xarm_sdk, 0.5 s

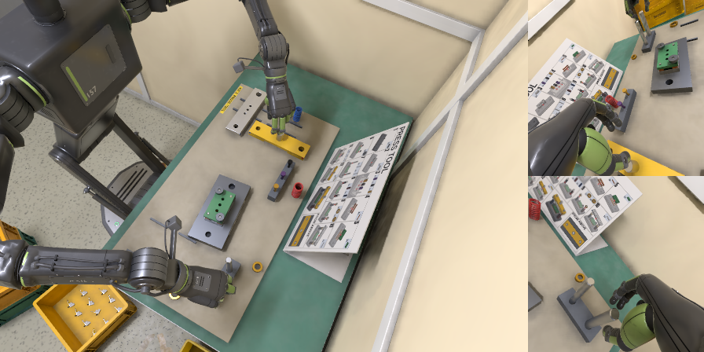R 598 -294 147, 0 0 -100, 94 34 0, 33, tips 15 23 124, 24 71 126, 6 71 125, -10 40 66, -21 39 60. L 511 204 157, -1 0 -100, -70 71 0, 40, tips 15 -19 124, 24 -74 125, 6 -75 125, -10 -40 66, -21 -39 59. Base. Camera 719 -380 972, -16 44 -88, 89 46 7
right.set_servo_cartesian([598.2, -293.6, 147.3, -179.8, -0.1, 110.1])
right.set_gripper_position(296)
right.move_thumb(14.8, 22.7, 124.5)
right.move_index(23.6, 71.2, 125.5)
right.move_middle(6.0, 71.0, 125.0)
right.move_ring(-10.0, 40.2, 66.1)
right.move_little(-21.1, 39.1, 59.8)
left.set_servo_cartesian([511.3, 204.4, 156.5, 179.8, -0.2, -135.3])
left.set_gripper_position(355)
left.move_thumb(15.1, -19.5, 124.4)
left.move_index(23.9, -74.4, 125.5)
left.move_middle(6.0, -74.7, 124.9)
left.move_ring(-9.7, -40.0, 65.6)
left.move_little(-21.4, -38.8, 59.4)
base.move(0.0, 0.0, 0.0)

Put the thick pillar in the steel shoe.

right.set_servo_cartesian([598.8, -293.4, 139.6, -179.9, 0.0, 110.1])
right.set_gripper_position(299)
right.move_thumb(14.8, 22.4, 124.5)
right.move_index(23.6, 71.4, 125.6)
right.move_middle(6.0, 71.1, 125.1)
right.move_ring(-10.0, 40.3, 66.7)
right.move_little(-20.9, 38.8, 60.3)
left.move_thumb(15.2, -19.6, 124.4)
left.move_index(23.9, -74.2, 125.5)
left.move_middle(6.0, -74.5, 124.9)
left.move_ring(-9.7, -40.8, 64.9)
left.move_little(-21.2, -38.8, 59.0)
